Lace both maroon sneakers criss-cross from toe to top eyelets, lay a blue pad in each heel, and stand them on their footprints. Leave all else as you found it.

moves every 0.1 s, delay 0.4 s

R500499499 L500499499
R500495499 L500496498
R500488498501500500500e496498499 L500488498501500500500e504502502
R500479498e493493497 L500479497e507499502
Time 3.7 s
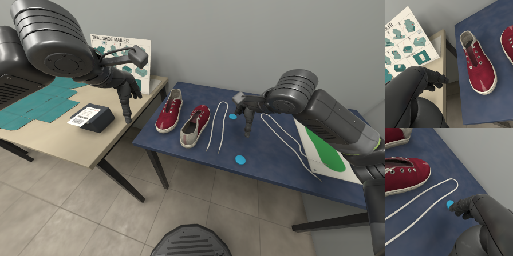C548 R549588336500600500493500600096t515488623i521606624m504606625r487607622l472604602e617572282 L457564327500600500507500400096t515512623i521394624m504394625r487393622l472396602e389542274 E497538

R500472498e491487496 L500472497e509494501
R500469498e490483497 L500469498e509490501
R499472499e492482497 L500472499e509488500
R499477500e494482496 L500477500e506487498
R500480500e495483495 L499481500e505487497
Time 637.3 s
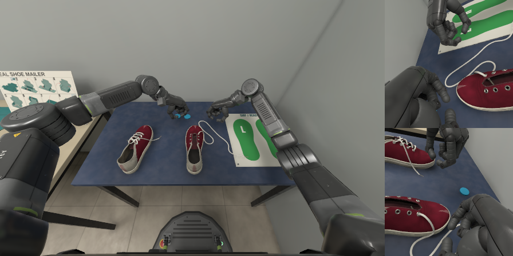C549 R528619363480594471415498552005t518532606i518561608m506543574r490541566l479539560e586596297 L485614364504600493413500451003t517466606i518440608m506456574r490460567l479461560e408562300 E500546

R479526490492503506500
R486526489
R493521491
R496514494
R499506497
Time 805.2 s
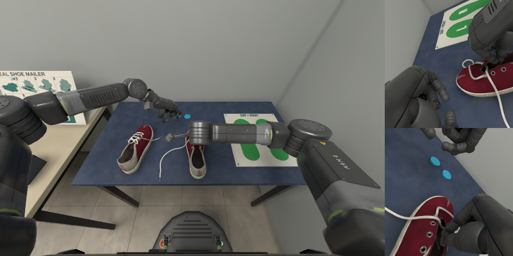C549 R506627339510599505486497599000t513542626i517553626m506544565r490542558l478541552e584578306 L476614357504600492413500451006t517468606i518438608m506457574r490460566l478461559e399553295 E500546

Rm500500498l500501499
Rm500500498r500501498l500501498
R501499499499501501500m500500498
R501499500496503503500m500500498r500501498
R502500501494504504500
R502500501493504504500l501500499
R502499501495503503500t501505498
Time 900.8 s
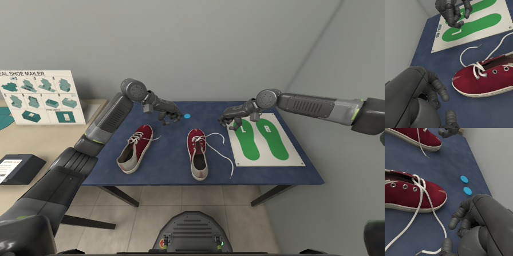C549 R543619351495600492413500550006t517532606i518562608m507543574r490540566l479539559e617549289 L477612351504600492412500452006t518468607i518438608m506456574r490460566l479461559e411596289 E500546

Lt500501501i500499502m500500501
Lt500506507i499491511m500499511r499500503l500501501
Lt500520516i498475517m499491532r499498527l501503515
Lt501535516i501464513m498462547r497473551l499491538
Lt500533510i504470505m498441538r495444551l494460547
Lt499524501i502482499m499447518r498437528l491439529
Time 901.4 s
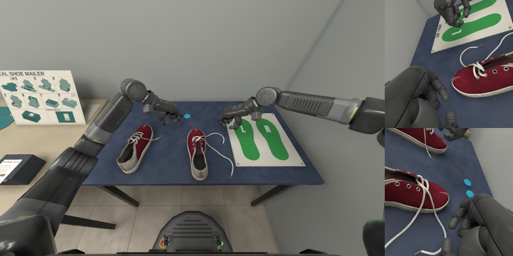C549 R543618351497600493411500545006t517532606i518562608m507543574r490540566l479539559e617549290 L477612351504600492412500452007t518469607i518437609m506457575r490460566l479461559e411596289 E500546

Lt497511498i503493499r501464507l494448506
Lt497506498m500490499r502483498l499473495
Lt498503499r501493498l501489496
R500499496499499501500
R502501485495498502500e504501496 Ll500496498
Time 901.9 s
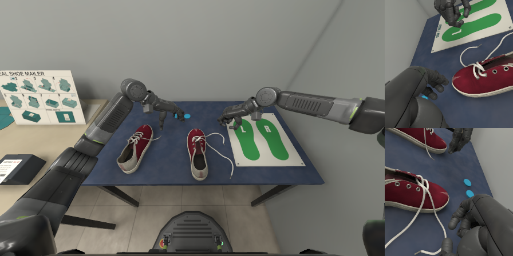C549 R543618351497600493411500545006t517532606i518562608m507543574r490540566l479539559e617549290 L477612351504600492412500452096t518508624i519396624m504399626r486404624l472416609e411596289 E500546

R505503472491497504500e510503489
R508505459488496506500e515506483
R509507451486494507500
R509508448485494507500
R509512450485494507500
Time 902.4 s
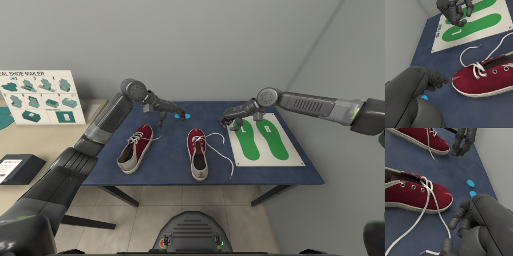C549 R543619347495599488410501544006t517532606i518562608m507543574r490540566l479539559e617550289 L477612351504600492412500452096t515512623i521395624m504394625r488394621l473397603e411596289 E500546

R508523456487495505500
R506534464491496504500
R503543473495498502500e500517498
R502546482
R501540488
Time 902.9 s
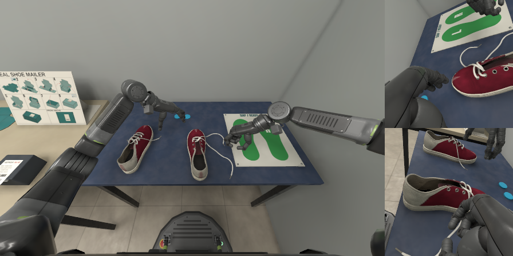C549 R548624323486592465406500535006t517532606i518562608m507543574r490540566l479539559e625556280 L477612351504600492412500452096t515512623i521395624m504394625r488394621l472396602e411596289 E500546

R501528492
R500514495
R499505498
hold
hold
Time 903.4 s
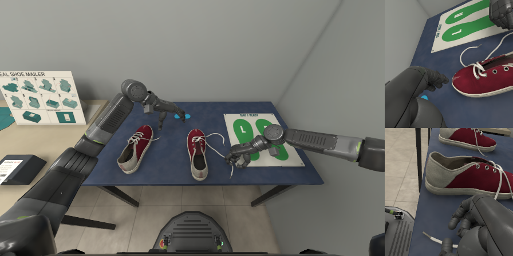C549 R550644313485590458406500533006t517532606i518562608m507543574r490540566l479539559e626564277 L477612351504600492412500452096t515512623i521395624m504394625r488394621l472396602e411596289 E500546

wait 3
R500507499
R500515499
R499517499
R499511499
hold
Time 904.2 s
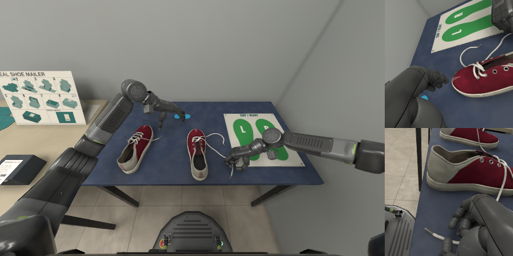C549 R550647312485590458406500533006t517532606i518562608m507543574r490540566l479539559e626566278 L477612351504600492412500452096t515512623i521395624m504394625r488394621l472396602e411596289 E500546

hold
R499500499t500503500i500497500
Rt500505500i500495500
hold
Ri501495500
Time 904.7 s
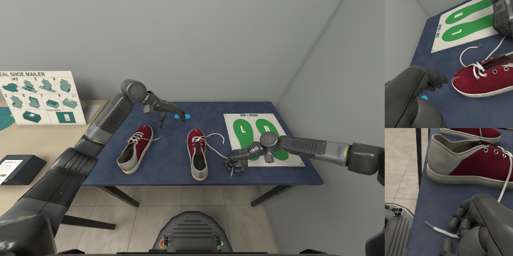C549 R550653312485590458406500533006t517532606i518562608m507543574r490540566l479539559e624569278 L477612351504600492412500452096t515512623i521395624m504394625r488394621l472396602e411596289 E500546

Ri501495500
Ri501495500
Rt499502500i500495500
Ri500496499
Rt500503500i501496499
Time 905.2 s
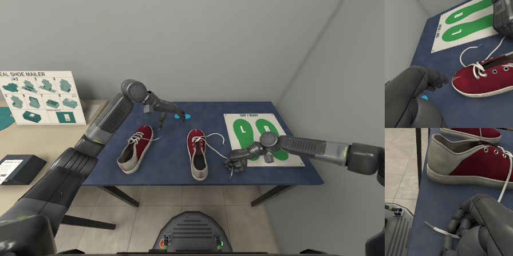C549 R550653312485590459406500533000t518537606i518557608m507543574r490540566l479539559e624570279 L477612351504600492412500452096t515512623i521395624m504394625r488394621l472396602e411596289 E500546

Rt500504500i501496499
hold
Rt500500499i500499499
Rt500503498i500496497m500500498r500500498l500500499
Rt500504498i501495497m500500497r500500497l501500497
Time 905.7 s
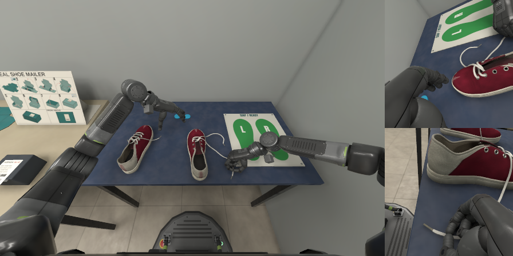C549 R550653312485590458406500533000t518538606i519551608m507543574r490540566l479539559e624570279 L477612351504600492412500452096t515512623i521395624m504394625r488394621l472396602e411596290 E500546

Ri501495497m500500497
Rm500500497r500500497
Rm500500497r500500497l500500498
Rm500500497l500500498
Rm500500497r500500497l500500498
Rm500500497l500501498
R500499499m500500497r500501498 L500499499
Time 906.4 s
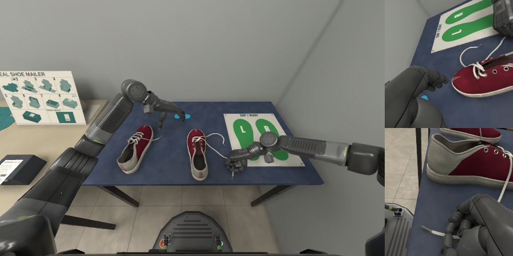C549 R550653312485590458406500533000t518538606i520551608m507543571r490540563l479539557e624570279 L477612351504600492412500452096t515512623i521395624m504394625r488394621l472396602e411596289 E500546

R499489499m500501498l500501499e502492500 L509497499
R499476500501501499500r500501499l500501499e505485497 L521495500
R494467506506503497500t500503499i500496498r499501499e506480496 L527494500
R489465512511504495500i500497498m500500501r499501500l500500501e505475498 L525494499
R485467516514506493500m500500502r500500501 L515496499
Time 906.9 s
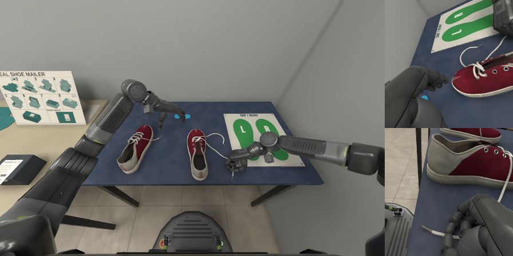C549 R550653312485590458406500533000t518538606i520551608m507543566r490541559l479540553e624570279 L478612351504600492412500452096t515512623i521395624m504394625r488394621l472396602e411596289 E500546

R484468517515507492500 L506498500
R483470518516507492500m500500502r500500501 L500499500
R482470518516507492500r500500501l501499501
R480471520516507492500
R478472525515507492500
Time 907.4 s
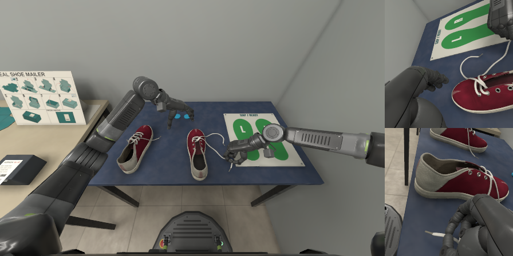C549 R546638318490596473408501540000t518538607i519551608m507544566r490541559l478541554e626559278 L488610351504600492412500452096t515512623i521395624m504394625r488394621l472396602e417595294 E500546

R474480532512505494500
R470488538509504496500e470491532
R469497540e465496534
R469501541e464500532 L499499499
R474502534e469503525
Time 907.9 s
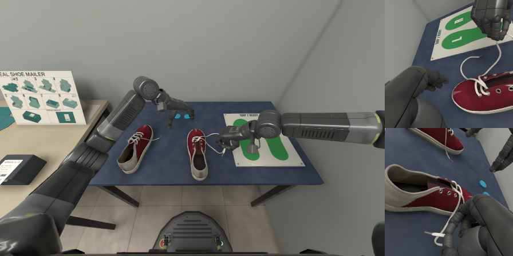C549 R536624330501600500413501550000t518538607i519551608m507544568r490541560l479540555e622546284 L488610352504600492412500452096t515512623i521395624m504394625r488394621l472396602e418595294 E500546

R481503525t500503498i501496497e476504518
R489501514t500504498m500500499r500500499l500501499
Rt500503499i500497498
hold
Rm500500501l500500501
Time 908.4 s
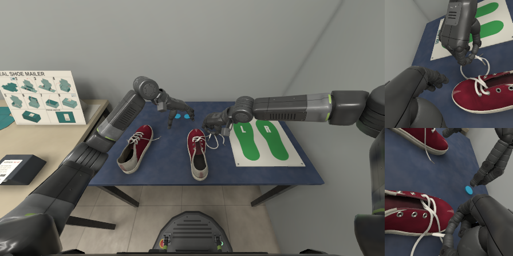C549 R522624348504600505415501552000t518538607i519551608m507544568r490541560l479540555e606545298 L488610351504600492412500452096t515512623i521395624m504394625r488394621l472396602e418596293 E500546

Rr500500501
hold
hold
hold
hold
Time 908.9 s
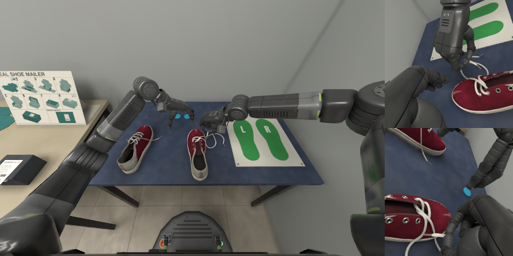C549 R520624351504600506415500552000t518539607i519551609m507544567r490541559l478541554e602545301 L488610351504600492412500452096t515512623i521395624m504394625r488394621l472396602e418595293 E500546

hold
hold
hold
hold
hold
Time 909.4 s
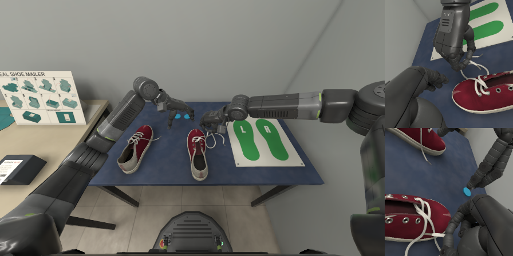C549 R520625351504600506415500552000t518539607i519551609m507544568r490541560l478541555e602545301 L488610351504600492412500452096t515512623i521395624m504394625r488394621l472396602e418595293 E500546

hold
hold
hold
hold
hold
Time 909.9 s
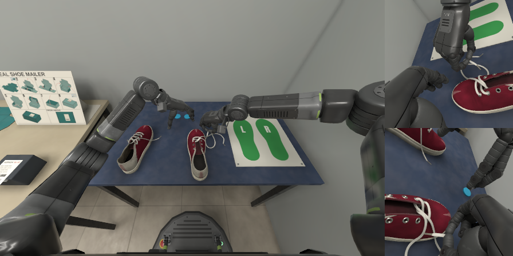C549 R520625351504600506415500552000t518539607i519551609m507544568r490541560l478541555e602545301 L488610351504600492412500452096t515512623i521395624m504394625r488394621l472396602e418595293 E500546

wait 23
R499499500497502502500
R499499500494503505500
R499500500491505507500
R499501500489506509500
R498501501488506509500
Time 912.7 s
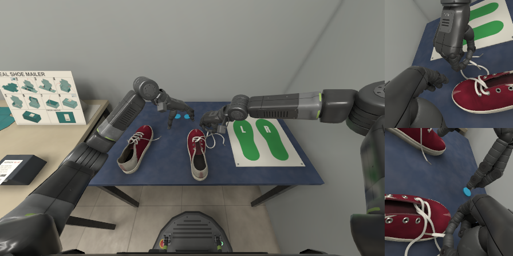C549 R520625351504600506415500552000t518539607i519551609m507544568r490541560l478541555e602545301 L488610351504600492412500452096t515512623i521395624m504394625r488394621l472396602e418595293 E500546

R498501501489505508500
R498500500491504507500
R499500499494503505500
R500500499497502503500
R500499499
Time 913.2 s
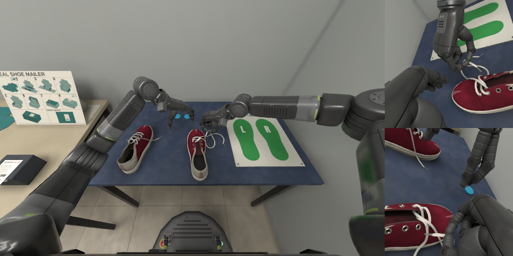C549 R519625351492599490419499559000t518539607i519551609m507544568r490541560l478541555e603550300 L488610351504600492412500452096t515512623i521395624m504394625r488394621l472396602e418595293 E500546

hold
hold
hold
hold
hold
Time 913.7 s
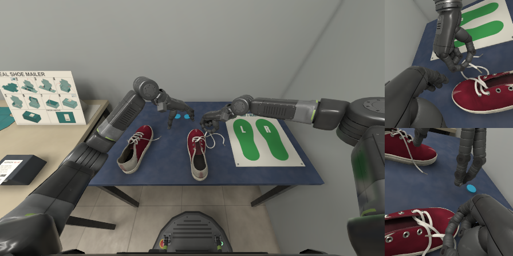C549 R519625351484597481422499563000t518539607i519551609m507544568r490541560l478541555e604555300 L488610351504600492412500452096t515512623i521395624m504394625r488394621l472396602e418595293 E500546

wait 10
R498499498
R496500497
R495500496
R495500496
hold
hold
hold
hold
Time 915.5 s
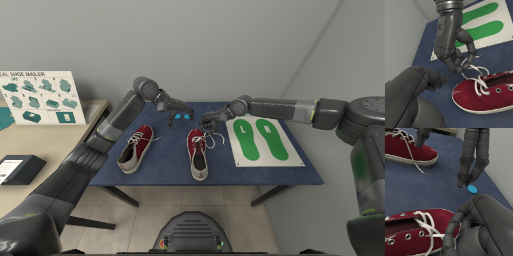C549 R517626350484597481422499563000t518539607i519551609m507544568r490541560l478541555e604554300 L488610351504600492412500452096t515512623i521395624m504394625r488394621l472396602e418595293 E500546

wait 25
R498500498
R497501497
R496502496
R497502497
R498501497
R499500498
hold
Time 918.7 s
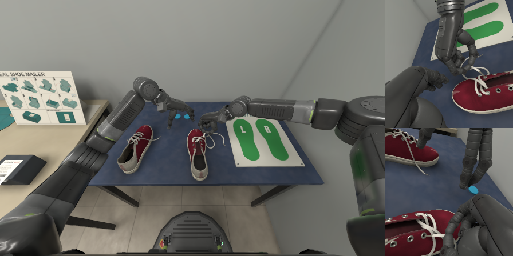C549 R516626349484597481422499563000t518539607i519551609m507544568r490541560l478541555e603554301 L488610351504600492412500452096t515512623i521395624m504394625r488394621l472396602e418595293 E500546

hold
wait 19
R501500499497503502500 L501502489504502501500
R503502500494507505500 L503505479507505502500
R505503499492510509500e507509495 L505508467511509503500
R505504499491511511500e509512493 L506509461514511504500
